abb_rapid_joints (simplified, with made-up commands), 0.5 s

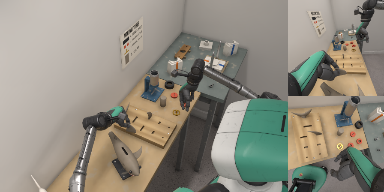R joints 65 46 -48 89 72 -100 55, 509 -220 135, -50 33 -80, 78 -23 -58, 16, tips 15 25 124, 15 68 125, 6 44 74, -10 41 66, -21 39 60. L joints 80 50 -73 92 106 -49 0, 547 77 181, -17 -43 -89, -77 62 -15, 0, tips 15 -38 124, 16 -53 126, 6 -45 63, -10 -43 56, -22 -41 51. Torso joints 275. Base. Camera -103 437 1056, 59 -41 -69, -57 -82 -1
T_ROB_R: MoveAbsJ [65.1,46.1,-48.3,88.6,72.3,-100.1,54.9], v10, fine, tool0;
T_ROB_R: g_MoveTo 15.7;
T_ROB_R: Set_thumb [14.6,25.3,124.4];
T_ROB_R: Set_index [15.3,68.5,125.3];
T_ROB_R: Set_middle [6.2,43.6,74.0];
T_ROB_R: Set_ring [-10.0,40.6,65.9];
T_ROB_R: Set_little [-21.1,39.3,59.6];
T_ROB_L: MoveAbsJ [80.0,49.7,-73.3,92.2,106.0,-49.2,0.2], v10, fine, tool0;
T_ROB_L: g_MoveTo 0.0;
T_ROB_L: Set_thumb [14.8,-38.1,124.4];
T_ROB_L: Set_index [16.3,-52.9,125.9];
T_ROB_L: Set_middle [6.1,-45.4,63.0];
T_ROB_L: Set_ring [-9.7,-43.2,55.8];
T_ROB_L: Set_little [-21.9,-41.3,51.0];
Set_torso [275.2];
Set_base [0.0,0.0,0.0];

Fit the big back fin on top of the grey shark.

T_ROB_R: MoveAbsJ [65.2,46.2,-48.2,88.7,72.4,-100.2,54.9], v10, fine, tool0;
T_ROB_R: g_MoveTo 15.5;
T_ROB_R: Set_thumb [14.7,25.1,124.4];
T_ROB_R: Set_index [15.0,67.8,125.3];
T_ROB_R: Set_middle [6.6,43.5,73.6];
T_ROB_R: Set_ring [-10.0,40.6,65.2];
T_ROB_R: Set_little [-20.7,39.4,59.8];
T_ROB_L: MoveAbsJ [82.3,44.7,-70.0,80.1,120.4,-71.6,-24.9], v100, fine, tool0;
T_ROB_L: g_MoveTo 0.1;
T_ROB_L: Set_thumb [16.1,-51.8,120.3];
T_ROB_L: Set_index [18.8,-38.9,120.7];
T_ROB_L: Set_middle [6.1,-44.6,63.6];
T_ROB_L: Set_ring [-9.8,-43.4,55.6];
T_ROB_L: Set_little [-21.6,-41.4,51.0];
Set_torso [274.4];
